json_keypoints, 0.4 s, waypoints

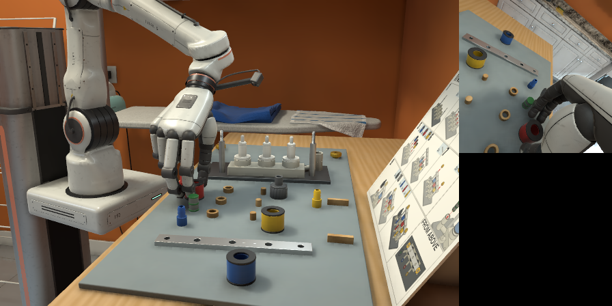R 489 -129 39, 0 0 -100, 10 -99 0, 49, tips 21 31 177, 33 101 178, 9 102 178, -14 57 94, -30 56 84. Base. Camera 957 -792 320, -48 84 -26, 87 50 -1
{"arm": {"points": [489.2, -129.7, 159.4, 485.6, -95.1, 39.5, 492.8, -163.7, 39.3], "thumb": [20.8, 31.3, 176.9], "index": [33.3, 101.4, 178.5], "middle": [8.9, 101.8, 178.0], "ring": [-14.0, 57.1, 94.0], "little": [-30.1, 55.7, 84.3]}, "base": [0.0, 0.0, 0.000]}

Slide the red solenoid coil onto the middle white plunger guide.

{"arm": {"points": [488.1, -129.7, 158.2, 485.1, -97.4, 38.3, 491.8, -161.5, 38.2], "thumb": [20.8, 36.3, 176.9], "index": [33.3, 97.4, 178.5], "middle": [8.9, 98.8, 178.0], "ring": [-14.0, 57.1, 93.7], "little": [-30.5, 55.8, 84.0]}}
